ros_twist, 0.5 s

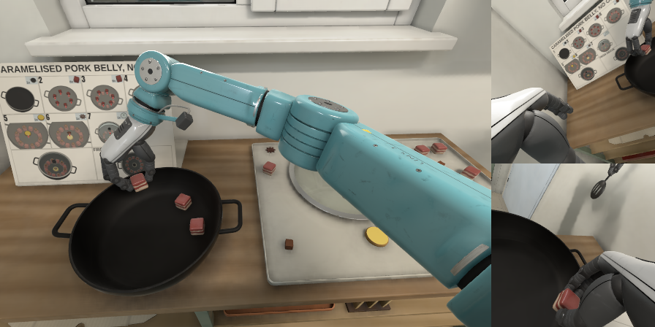R 612 27 99, -1 0 -100, -10 99 0, 23, tips 15 27 124, 22 65 125, 4 66 125. L 410 331 264, 0 1 -100, -100 0 0, 96, tips 15 12 123, 21 -106 124, 4 -106 125. Base. Head -26 42. Camera 218 -36 436, 67 -32 -66, -43 -90 0

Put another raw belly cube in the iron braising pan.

right_twist: {linear: {x: 0.004, y: 0.006, z: -0.006}, angular: {x: 0.00, y: 0.00, z: 0.01}}
right_gripper: {position: 0.009}
right_thumb: {thumb_x: 0.000, thumb_y: 0.000, thumb_z: 0.000}
right_index: {index_x: 0.000, index_y: 0.000, index_z: 0.000}
right_middle: {middle_x: 0.000, middle_y: 0.000, middle_z: 0.000}
left_twist: {linear: {x: 0.000, y: 0.000, z: 0.000}, angular: {x: 0.00, y: 0.00, z: 0.00}}
left_gripper: {position: 0.096}
left_thumb: {thumb_x: 0.000, thumb_y: 0.000, thumb_z: 0.000}
left_index: {index_x: 0.000, index_y: 0.000, index_z: 0.000}
left_middle: {middle_x: 0.000, middle_y: 0.000, middle_z: 0.000}
cmd_vel: {linear: {x: 0.000, y: 0.000}, angular: {z: 0.000}}
head: {pan: 0.00, tilt: 0.00}
